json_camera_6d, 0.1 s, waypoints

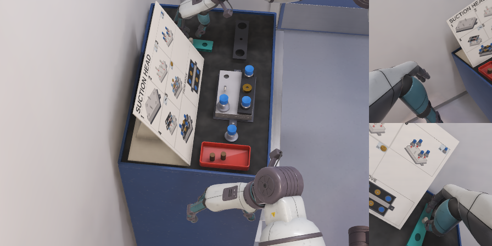R 27 -309 1939, 0 54 84, -99 -10 6, 19, tips 21 38 153, 34 78 155, 9 78 154. L 97 232 1458, 2 55 84, 100 6 -6, 119, tips 22 14 152, 30 -130 154, 6 -130 154. Base. Camera 2489, -2 -55 -84
{"right": {"position": [0.027, -0.309, 1.939], "rotation": [-0.121, 0.835, -0.538, -0.993, -0.104, 0.061], "gripper": 0.019, "thumb": [0.021, 0.038, 0.153], "index": [0.034, 0.078, 0.155], "middle": [0.009, 0.078, 0.154]}, "left": {"position": [0.097, 0.232, 1.458], "rotation": [0.080, -0.836, 0.543, 0.997, 0.057, -0.059], "gripper": 0.119, "thumb": [0.022, 0.014, 0.152], "index": [0.030, -0.130, 0.154], "middle": [0.006, -0.130, 0.154]}, "base": [0.000, 0.000, 0.000]}

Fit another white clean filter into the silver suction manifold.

{"right": {"position": [0.024, -0.308, 1.941], "rotation": [-0.117, 0.837, -0.534, -0.993, -0.101, 0.059], "gripper": 0.019, "thumb": [0.021, 0.038, 0.153], "index": [0.034, 0.078, 0.155], "middle": [0.009, 0.078, 0.154]}, "left": {"position": [0.098, 0.231, 1.457], "rotation": [0.081, -0.836, 0.543, 0.997, 0.058, -0.059], "gripper": 0.119, "thumb": [0.022, 0.014, 0.152], "index": [0.030, -0.130, 0.154], "middle": [0.006, -0.130, 0.154]}, "base": [0.000, 0.000, 0.000]}
